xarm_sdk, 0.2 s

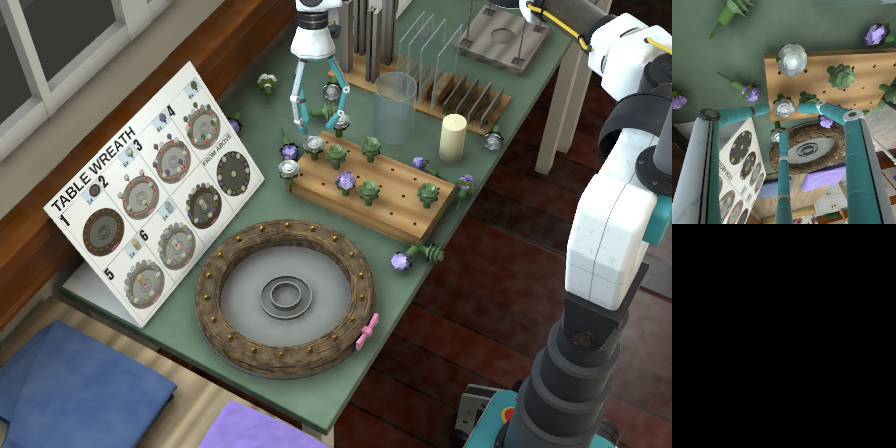R 663 -161 906, -19 32 -93, -84 44 33, 49, tips 0 -31 199, 27 15 200, -26 15 200. Base. Camera -75 914 2229, 33 -52 -78, -85 -53 -1
arm.set_servo_cartesian([662.6, -161.0, 906.1, 160.6, 10.9, -121.3])
arm.set_gripper_position(239)
arm.move_thumb(0.0, -31.3, 199.4)
arm.move_index(27.1, 15.5, 199.6)
arm.move_middle(-26.4, 15.0, 199.6)
base.move(0.0, 0.0, 0.0)

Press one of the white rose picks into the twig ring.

arm.set_servo_cartesian([658.4, -155.1, 889.1, 160.5, 10.9, -121.8])
arm.move_thumb(0.0, -30.8, 199.6)
arm.move_index(27.3, 15.8, 199.6)
arm.move_middle(-26.7, 15.3, 199.7)
base.move(-0.1, -0.1, 0.0)
